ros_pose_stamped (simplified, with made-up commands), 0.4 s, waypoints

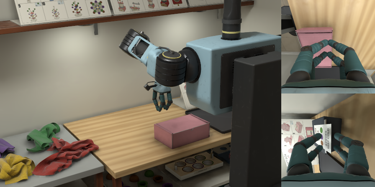R 442 -644 79, 79 -26 -55, -57 1 -82, 30, tips 19 -23 131, 19 23 131, -19 23 131, -19 -23 131. L 503 -14 156, 0 0 -100, 100 -1 0, 0, tips 19 6 131, 19 -6 131, -19 -9 130, -19 4 131. Base. Camera -971 953 827, 82 -47 -32, -51 -86 -3
right_pose: {position: {x: 0.4418, y: -0.6437, z: 0.0793}, orientation: {x: -0.576, y: 0.667, z: -0.405, w: 0.245}}
right_gripper: {position: 0.0296}
right_thumb: {thumb_x: 0.0185, thumb_y: -0.0233, thumb_z: 0.1313}
right_index: {index_x: 0.0186, index_y: 0.0225, index_z: 0.1311}
right_middle: {middle_x: -0.0186, middle_y: 0.0230, middle_z: 0.1312}
right_ring: {ring_x: -0.0186, ring_y: -0.0228, ring_z: 0.1312}
left_pose: {position: {x: 0.5030, y: -0.0145, z: 0.1558}, orientation: {x: -0.709, y: -0.705, z: 0.000, w: 0.003}}
left_gripper: {position: 0.0000}
left_thumb: {thumb_x: 0.0186, thumb_y: 0.0065, thumb_z: 0.1307}
left_index: {index_x: 0.0186, index_y: -0.0064, index_z: 0.1308}
left_middle: {middle_x: -0.0186, middle_y: -0.0087, middle_z: 0.1305}
left_ring: {ring_x: -0.0186, ring_y: 0.0042, ring_z: 0.1305}
base: {forward: 0.0000, left: 0.0000, turn_left: 0.000}

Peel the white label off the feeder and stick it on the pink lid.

right_pose: {position: {x: 0.4473, y: -0.6443, z: 0.0781}, orientation: {x: -0.576, y: 0.667, z: -0.405, w: 0.243}}
right_gripper: {position: 0.0227}
right_thumb: {thumb_x: 0.0185, thumb_y: -0.0183, thumb_z: 0.1313}
right_index: {index_x: 0.0186, index_y: 0.0175, index_z: 0.1311}
right_middle: {middle_x: -0.0186, middle_y: 0.0180, middle_z: 0.1312}
right_ring: {ring_x: -0.0186, ring_y: -0.0178, ring_z: 0.1312}
left_pose: {position: {x: 0.5029, y: -0.0146, z: 0.1558}, orientation: {x: -0.709, y: -0.705, z: 0.000, w: 0.003}}
left_thumb: {thumb_x: 0.0186, thumb_y: 0.0040, thumb_z: 0.1298}
left_index: {index_x: 0.0186, index_y: -0.0024, index_z: 0.1290}
left_middle: {middle_x: -0.0186, middle_y: -0.0052, middle_z: 0.1290}
left_ring: {ring_x: -0.0186, ring_y: 0.0006, ring_z: 0.1288}
base: {forward: 0.0000, left: 0.0000, turn_left: -0.001}
